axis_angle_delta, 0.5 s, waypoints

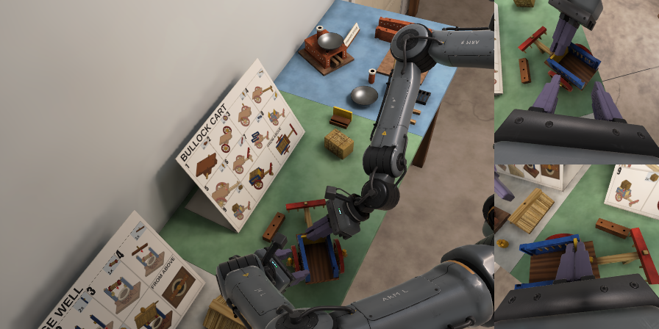R 430 123 115, 61 47 -64, 60 -80 0, 5. L 417 248 177, -20 -67 -71, -91 39 -12, 54. Base. Camera 141 681 1234, 39 -48 -79, -85 -51 -12

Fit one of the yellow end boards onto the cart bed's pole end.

right position: 0.0 0.0 0.0; rotation: 0.83 0.56 0.01 0.5; gripper: 1.8
base: 0.0 0.0 0.0
